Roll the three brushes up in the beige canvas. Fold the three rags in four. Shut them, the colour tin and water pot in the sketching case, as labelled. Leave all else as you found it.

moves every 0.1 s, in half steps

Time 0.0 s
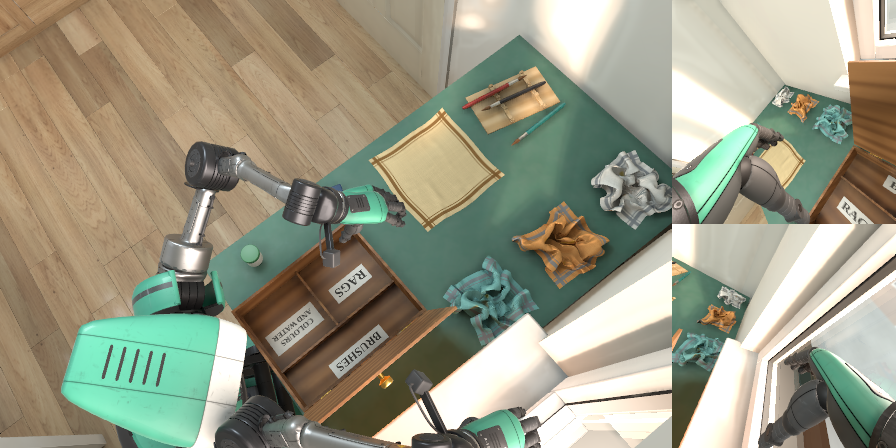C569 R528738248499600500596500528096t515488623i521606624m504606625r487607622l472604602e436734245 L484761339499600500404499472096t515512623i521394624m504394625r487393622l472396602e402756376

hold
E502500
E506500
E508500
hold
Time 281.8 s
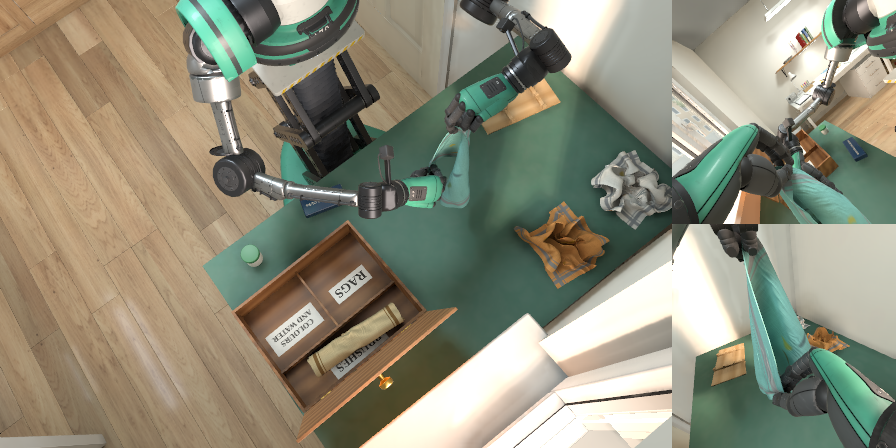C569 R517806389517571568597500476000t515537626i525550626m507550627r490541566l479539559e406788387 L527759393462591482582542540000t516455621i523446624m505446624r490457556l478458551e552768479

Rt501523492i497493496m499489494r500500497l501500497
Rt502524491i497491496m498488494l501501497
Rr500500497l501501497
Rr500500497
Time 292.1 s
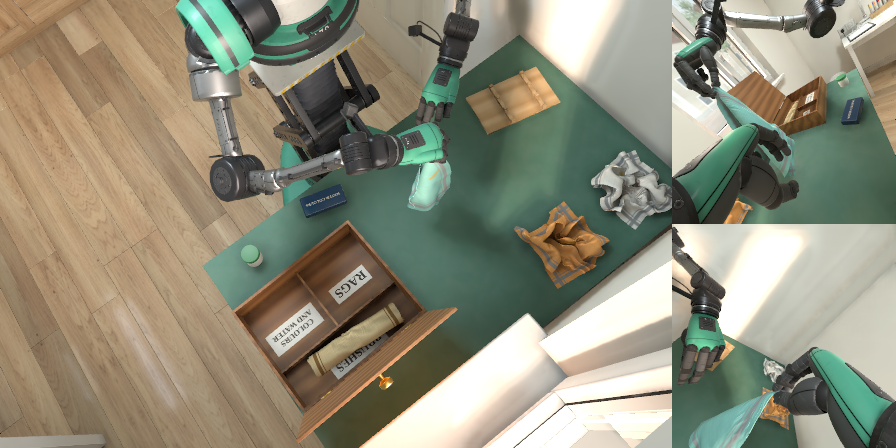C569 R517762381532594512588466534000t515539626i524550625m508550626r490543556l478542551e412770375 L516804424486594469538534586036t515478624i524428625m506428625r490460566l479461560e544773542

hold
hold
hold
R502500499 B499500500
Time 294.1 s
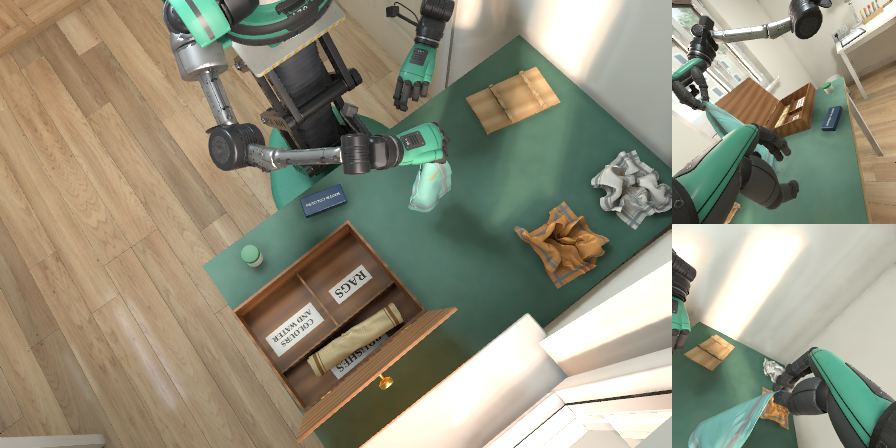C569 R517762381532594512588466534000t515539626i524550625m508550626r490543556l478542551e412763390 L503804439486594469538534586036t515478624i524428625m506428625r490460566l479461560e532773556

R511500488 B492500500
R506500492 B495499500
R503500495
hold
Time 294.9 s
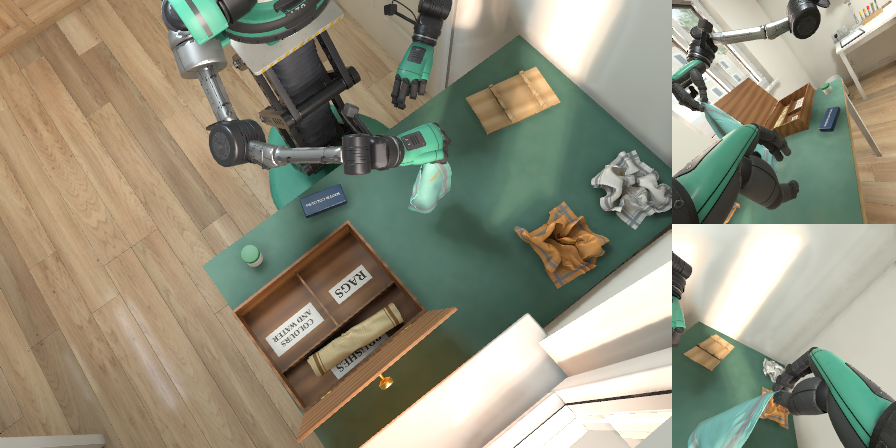C569 R517762381532594512588466534000t515539626i524550625m508550626r490543556l478542551e412762392 L502804440486594469538534586036t515478624i524428625m506428625r490460566l479461560e530773558

hold
hold
L500500500
hold
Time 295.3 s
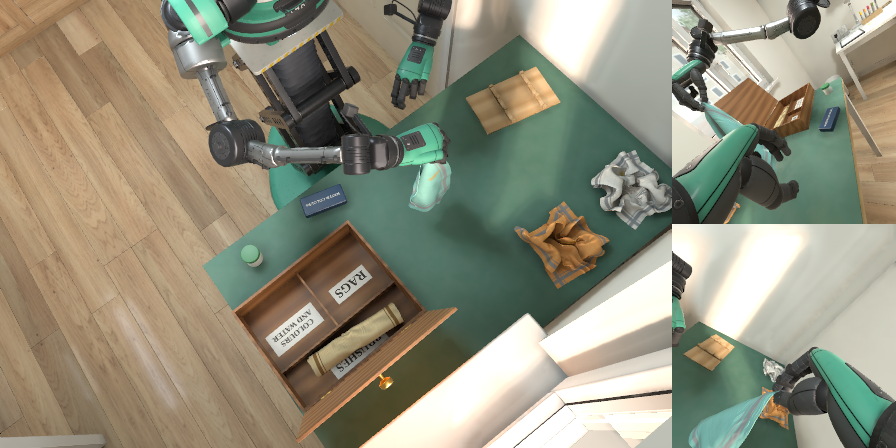C569 R517762380532594512588466534000t515539626i524550625m508550626r490543556l478542551e412762392 L502804440486594469538534586036t515478624i524428625m506428625r490460566l479461560e530773558

hold
hold
hold
hold
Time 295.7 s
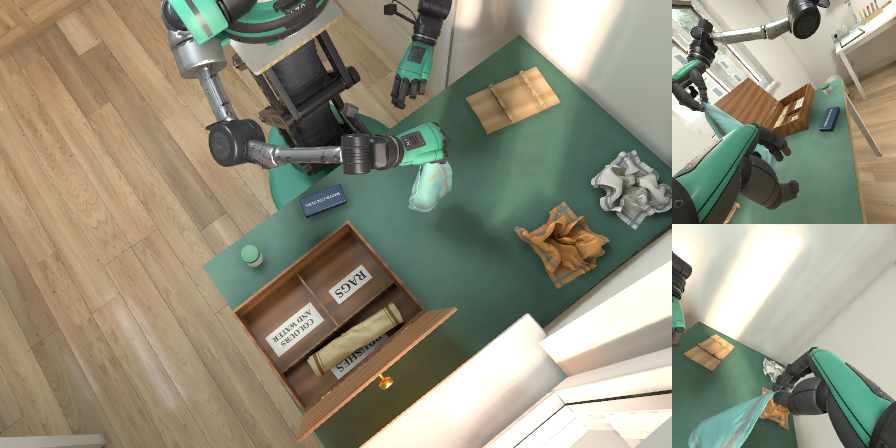C569 R517762381532594512588466534000t515539626i524550625m508550626r490543556l478542551e412762392 L502804440486594469538534586036t515478624i524428625m506428625r490460566l479461560e530773558

hold
hold
hold
hold
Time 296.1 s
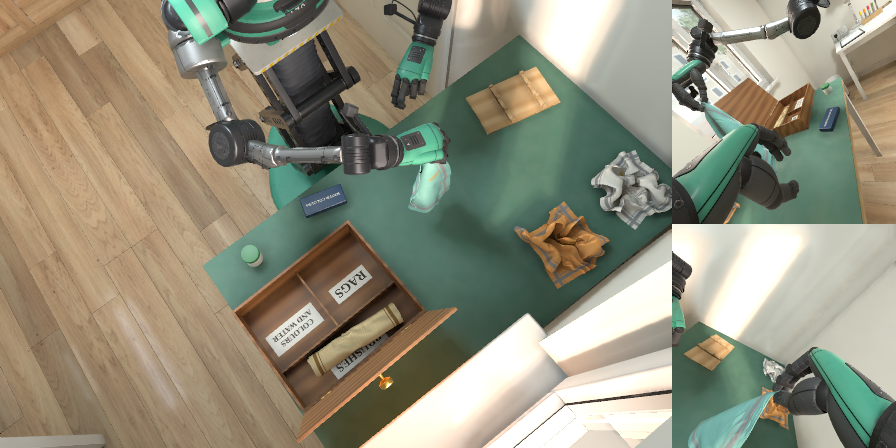C569 R517762380532594512588466534000t515539626i524550625m508550626r490543556l478542551e412762392 L502804440486594469538534586036t515478624i524428625m506428625r490460566l479461560e530773558

hold
hold
hold
hold
R500498503500508500500 L495500491500498494500
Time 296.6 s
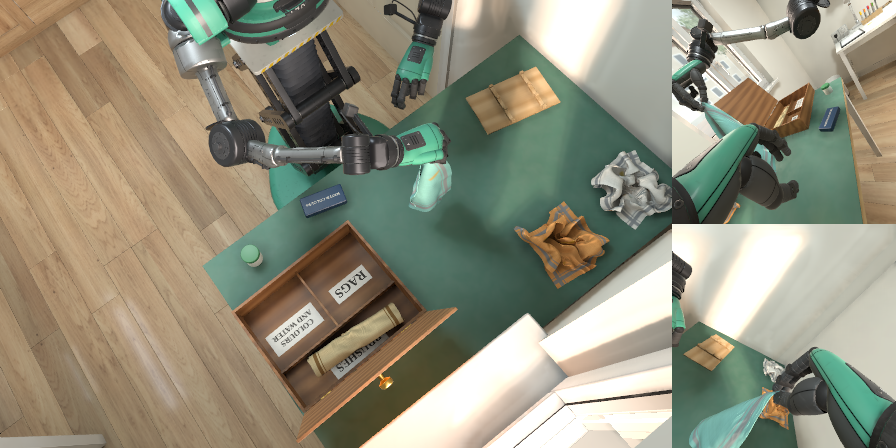C569 R517762380532594512588466534000t515539626i524550625m508550626r490543556l478542551e412762392 L502804440486594469538534586036t515478624i524428625m506428625r490460566l479461560e530773558

R501498504500516500500 L492498484501496489500i500501500
R501498507500522500500 L489498478500496484500
R501498507500522500500 L489498478500496484500
R502498506500522500500 L491498476501496486500
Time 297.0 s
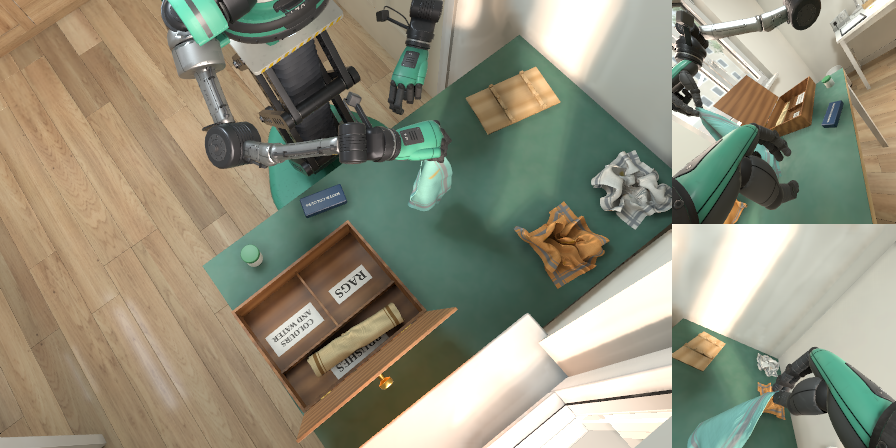C569 R517762381533594508591466522000t515539626i524550625m508550626r490543556l478542551e409764392 L501804436496595469539530587035t515479624i524428625m506428625r490460566l479461560e530778553

R502498506500520500500 L492498478501496486500m500501500
R502498506500522497500 L492498478500496484500
R502500506500522497500 L490498479500496484500
R501498507500522500500 L489498478501496486500
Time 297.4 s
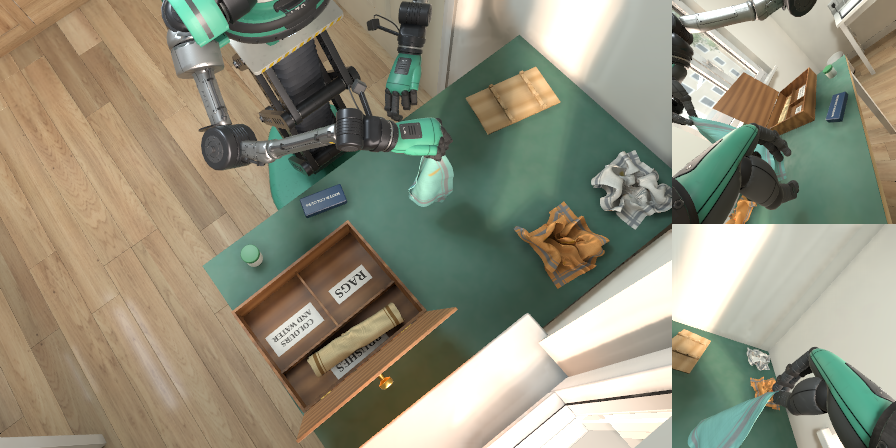C569 R518762382535594503593465509000t515539626i524550625m508550626r490543556l478542551e407765392 L500804432505595469540526588035t515479624i524428625m506428625r490460566l479461560e528784546

R501498507500520500500 L491498476501496486500t500499500i500501500
R502498506500520500500 L492500478500496484500
R502498506500522500500 L492500478500496484500
R502496506500522500500 L492500478500496484500
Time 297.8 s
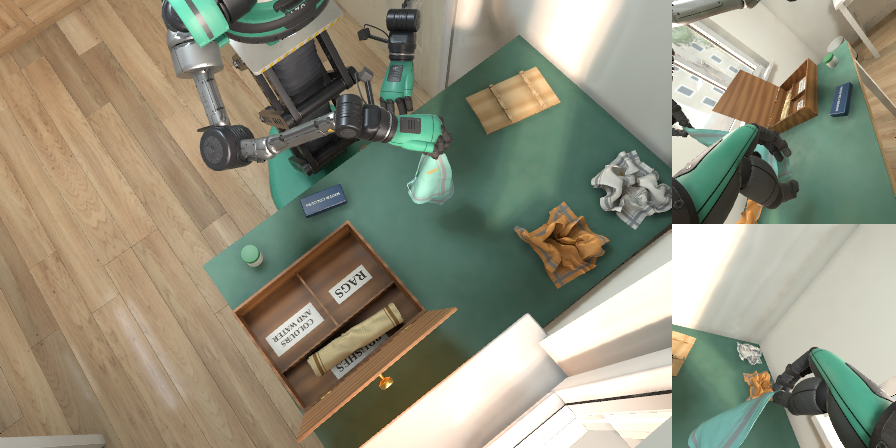C569 R518762383534594497594465493000t515540626i524550625m508550626r490543556l478542551e406766392 L498804427518594470540521589034t515478624i524429625m506428625r490460566l479461560e526789538

R502498509500520500500 L494500477500496487500
R504500507500520500500 L494500477500496487500m500501500
R502498506500522500500 L494500477501496486500
R502498506500522500500 L494500477500496484500
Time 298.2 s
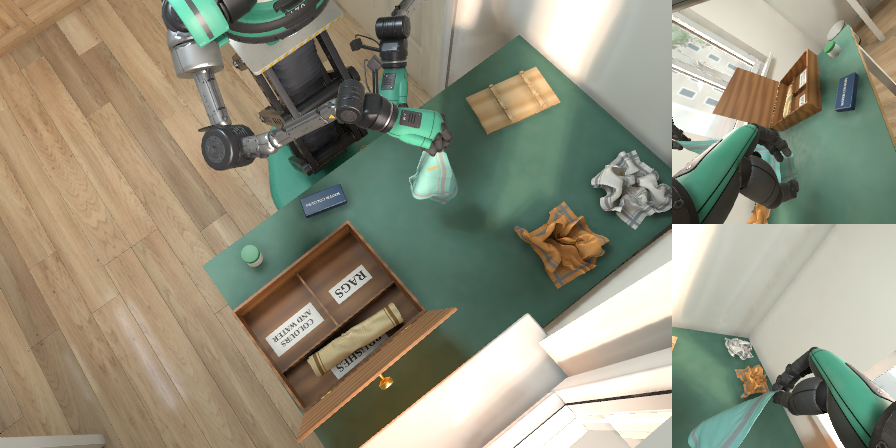C569 R519762384534594493592465481000t516540626i524550625m508549626r490543556l478542551e407766392 L497804423526592471539518590033t515478624i524429625m506429625r490460566l479461560e524793530

R502498506500522500500 L492500478500496484500t500499500
R504498507500520500500 L492500478500496484500
R502498509500520500500 L494500477501494486500
R502498506500522500500 L494500477501496486500
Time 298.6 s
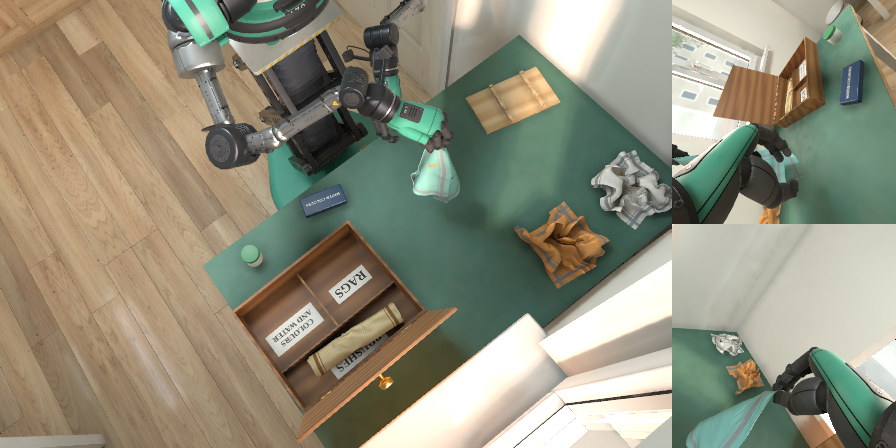C569 R519761386532594487587466466000t516540626i524550625m508549626r490543556l478542551e409767393 L496804417539588472537512592033t515477624i524429625m506429625r490460566l479461560e522796522

R502498506500522500500 L494500477500496484500
R502498506500522500500 L496500477500496484500
R504498507500522500500 L496500477501496486500
R504498507500520500500 L494502477501496486500
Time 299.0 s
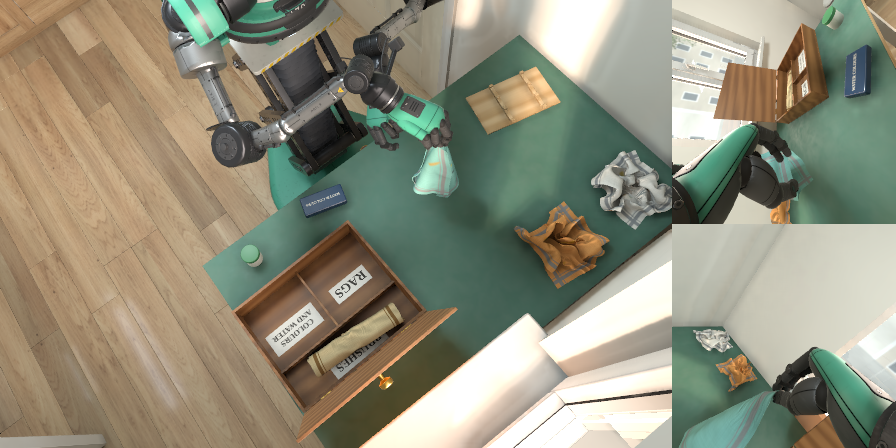C569 R520761387530594483581465452000t516540626i524550625m508549626r490543556l478542551e413767395 L496804413548584474536508593032t515477624i524429625m506429625r490460566l479461560e519797515

R504498507500520500500 L494502477498496486500
R502498506500522500500 L496502477498496486500t500499500i500501500m500501500
R502498506500522500500 L496502477501496486500
R502498506500522500500 L496500477501496486500
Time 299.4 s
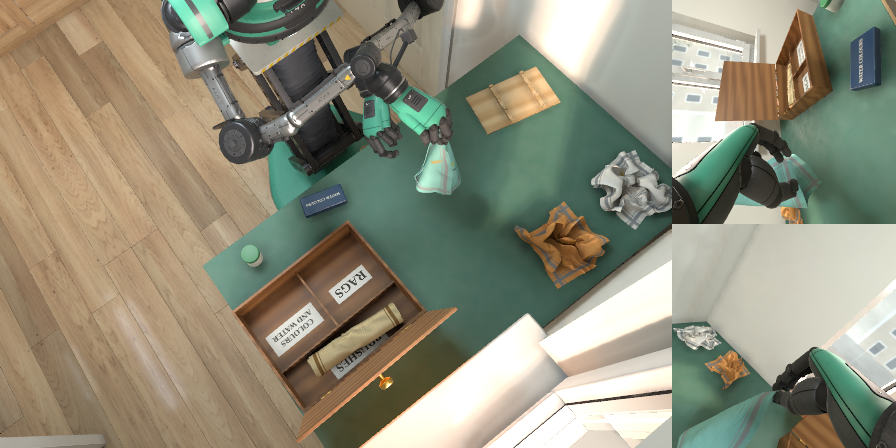C569 R520761388527594478573465440000t516540626i524551625m508549626r490543556l478542551e417766396 L495804408558578476534504594031t515476624i524430625m506430625r490460566l479461560e517798509

R504498507500520500500e521488506 L496502477500496484500
R504498507500520500500 L496502477500496484500
R502498506500520500500 L496502477501496486500
R501500504500514500500
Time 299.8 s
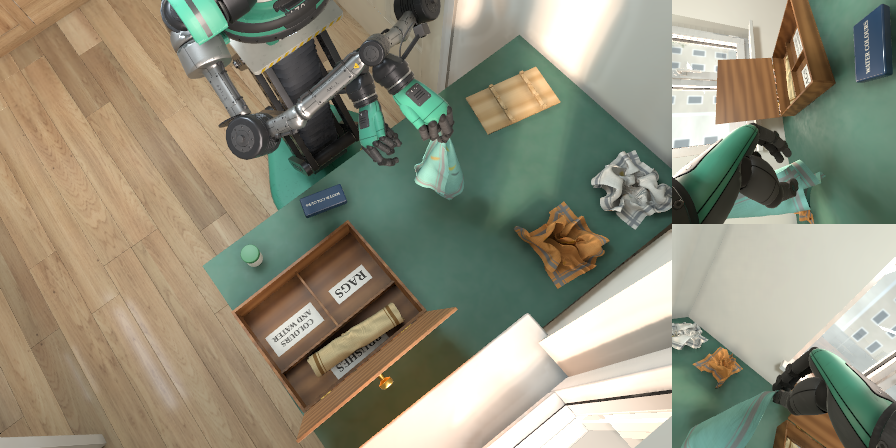C569 R521761389524594475563465431000t516540626i524551625m508549626r490543556l478542551e421764398 L495804403566572478531500595031t515476624i524430625m506430625r490460566l479461560e514797502

hold
L500500500
hold
hold
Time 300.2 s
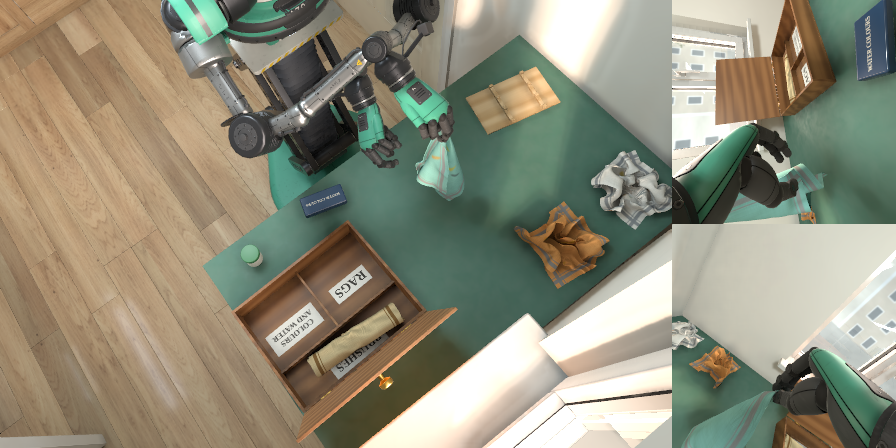C569 R521761389523594474561465429000t516540625i524551625m508549626r490543556l478542551e422764398 L495804402567571478531500595031t515476624i524430625m506430625r490460566l479461560e514797502

hold
hold
hold
hold
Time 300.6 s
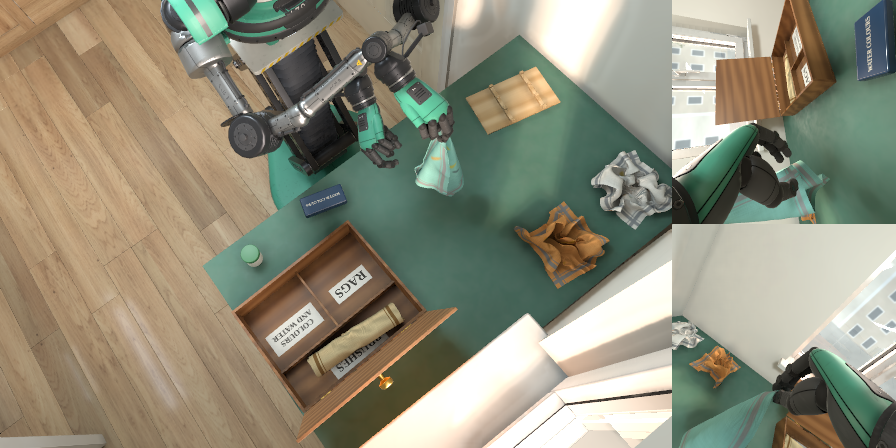C569 R521761389523594474561465429000t516540625i524551625m508549626r490543556l478542551e422764398 L495804402567571478531500595031t515476624i524430625m506430625r490460566l479461560e514797502

hold
hold
hold
hold
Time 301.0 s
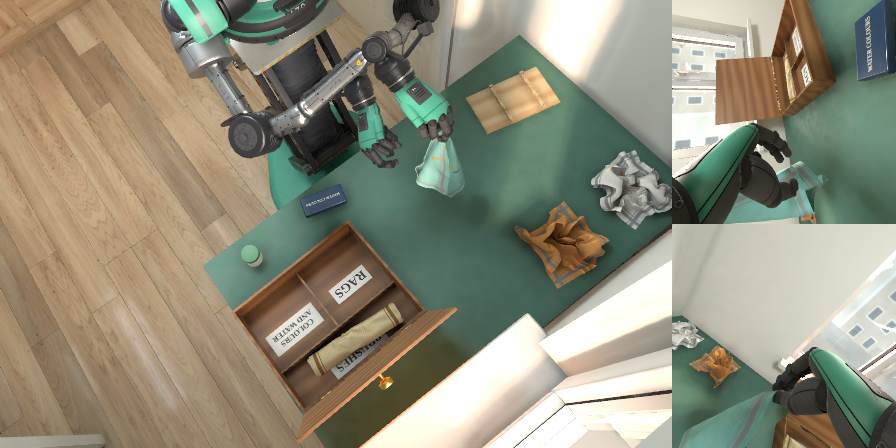C569 R521761389523594474561465429000t516540626i524551625m508549626r490543556l478542551e422764398 L495804402567571478531500595031t515476624i524430625m506430625r490460566l479461560e514797502

hold
hold
hold
hold
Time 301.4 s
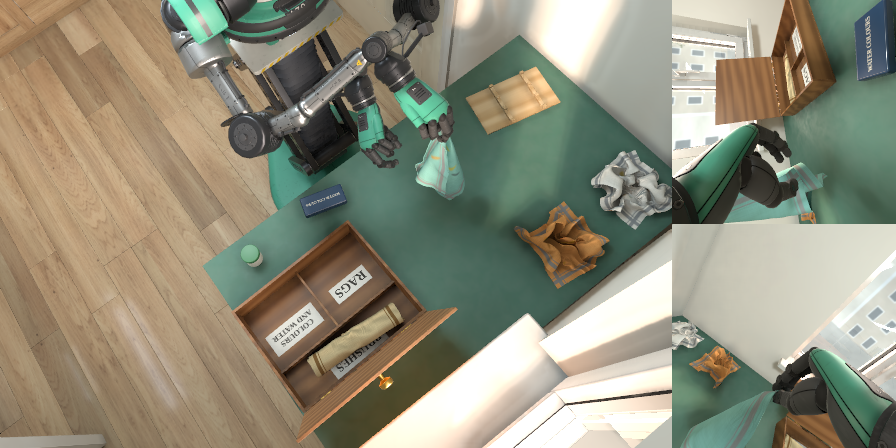C569 R521761389523594474561465429000t516540625i524551625m508549626r490543556l478542551e422764398 L495804402567571478531500595031t515476624i524430625m506430625r490460566l479461560e514797502

hold
hold
hold
hold
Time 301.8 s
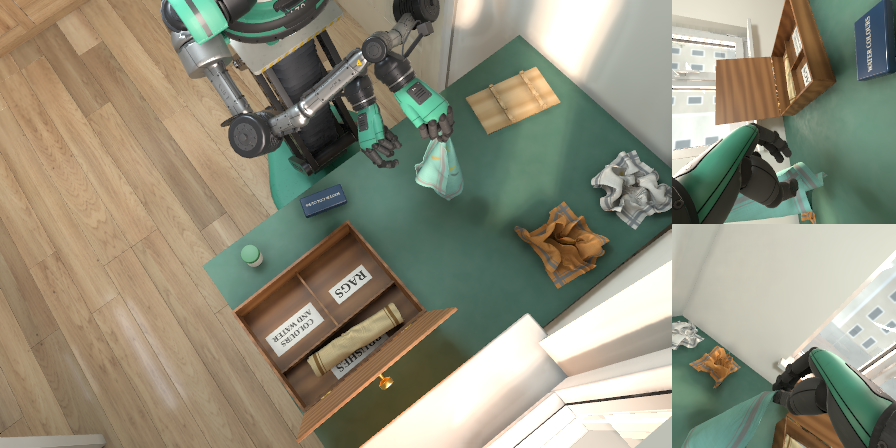C569 R521761389523594474561465429000t516540626i524551625m508549626r490543556l478542551e422764398 L495804402567571478531500595031t515476624i524430625m506430625r490460566l479461560e514797502

hold
hold
hold
hold
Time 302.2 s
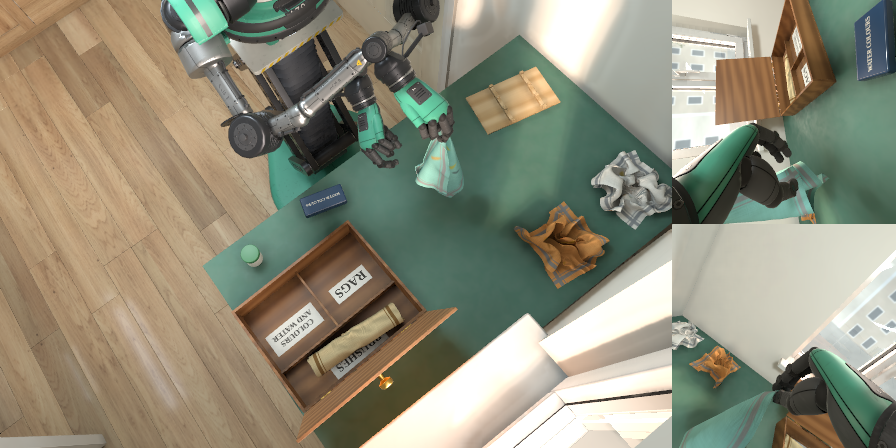C569 R521761389523594474561465429000t516540626i524551625m508549626r490543556l478542551e422764398 L495804402567571478531500595031t515476624i524430625m506430625r490460566l479461560e514797502

hold
hold
hold
hold
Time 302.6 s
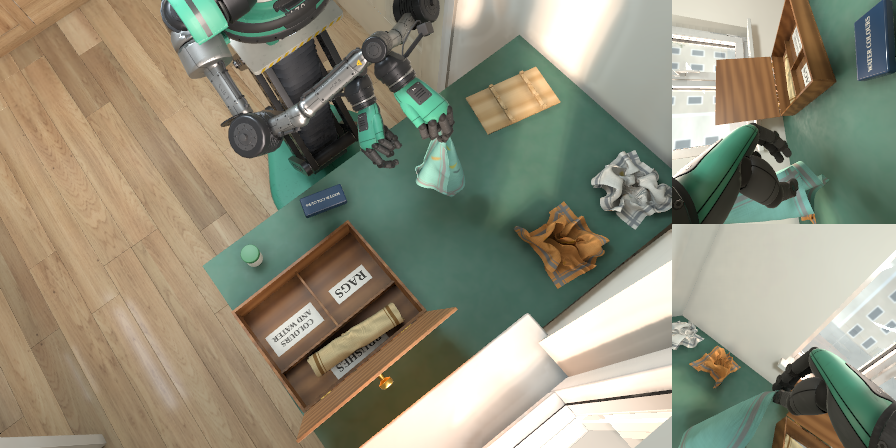C569 R521761389523594474561465429000t516540625i524551625m508549626r490543556l478542551e422764398 L495804402567571478531500595031t515476624i524430625m506430625r490460566l479461560e514797502

hold
hold
hold
hold
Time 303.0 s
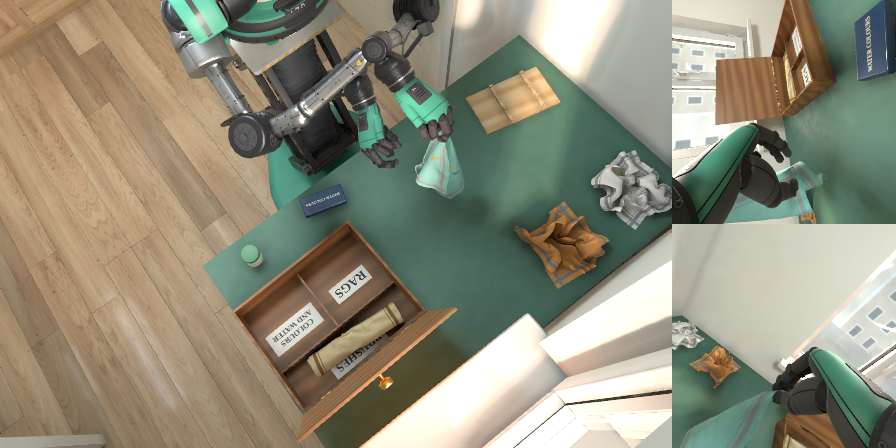C569 R521761389523594474561465429000t516540625i524551625m508549626r490543556l478542551e422764398 L495804402567571478531500595031t515476624i524430625m506430625r490460566l479461560e514797502

hold
hold
hold
hold
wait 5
